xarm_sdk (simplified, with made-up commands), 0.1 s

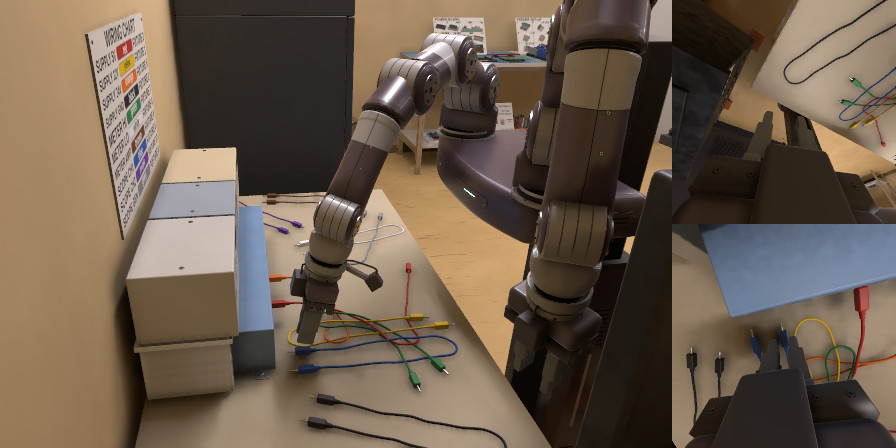R 471 176 846, 24 -1 -97, -5 -100 0, 16. L 200 446 956, -10 -18 -98, 41 -90 12, 32. Base. Camera 551 933 1415, -15 -89 -43, -99 16 1
right.set_servo_cartesian([471.0, 176.4, 845.9, -180.0, -13.8, -3.0])
right.set_gripper_position(142)
left.set_servo_cartesian([200.3, 445.5, 956.1, 173.0, 9.5, 23.2])
left.set_gripper_position(286)
base.move(0.0, 0.0, 0.0)

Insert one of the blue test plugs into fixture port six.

right.set_servo_cartesian([472.0, 176.7, 831.0, -179.7, -14.4, -2.7])
right.set_gripper_position(114)
left.set_servo_cartesian([200.5, 445.6, 956.0, 173.0, 9.5, 23.2])
